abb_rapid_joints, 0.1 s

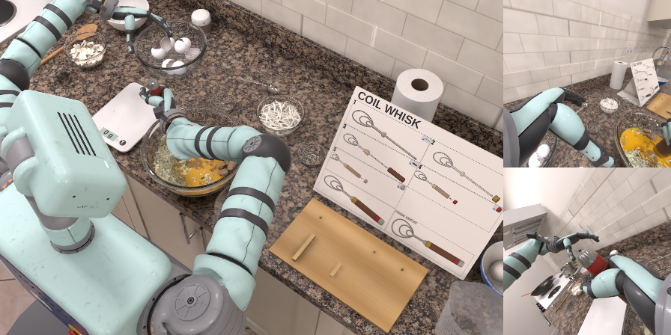R joints 100 5 -107 80 132 40 44, 399 305 240, -27 95 -12, 96 27 -2, 0, tips 18 50 94, 19 33 59, 5 31 55. L joints 47 68 -25 61 151 -92 20, 528 383 269, -23 -70 -68, -95 31 0, 81, tips 13 15 101, 17 -93 102, 4 -94 103. Torso joints 370. Base. Camera -139 -480 1197, 45 37 -81, 61 -79 -2
T_ROB_R: MoveAbsJ [99.9,4.7,-107.0,80.2,131.8,40.0,43.6], vmax, fine, tool0;
T_ROB_R: g_MoveTo 0.0;
T_ROB_R: Set_thumb [17.8,50.3,94.0];
T_ROB_R: Set_index [18.6,32.9,59.1];
T_ROB_R: Set_middle [4.8,31.1,55.1];
T_ROB_L: MoveAbsJ [47.4,68.1,-25.3,60.8,150.8,-92.3,20.1], vmax, fine, tool0;
T_ROB_L: g_MoveTo 80.6;
T_ROB_L: Set_thumb [12.6,14.8,101.1];
T_ROB_L: Set_index [17.3,-92.7,102.2];
T_ROB_L: Set_middle [3.5,-93.7,102.9];
Set_torso [370.4];
Set_base [0.0,0.0,0.0];

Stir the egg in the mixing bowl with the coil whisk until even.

T_ROB_R: MoveAbsJ [102.6,6.0,-108.2,89.6,135.6,48.3,36.8], vmax, fine, tool0;
T_ROB_R: Set_thumb [20.6,61.2,87.0];
T_ROB_R: Set_index [18.4,32.1,55.1];
T_ROB_R: Set_middle [5.2,34.6,50.4];
T_ROB_L: MoveAbsJ [47.4,68.1,-25.4,60.9,150.7,-92.2,20.1], vmax, fine, tool0;
T_ROB_L: Set_thumb [13.2,14.1,100.9];
T_ROB_L: Set_middle [3.3,-93.8,102.9];
Set_base [0.0,0.2,0.0];
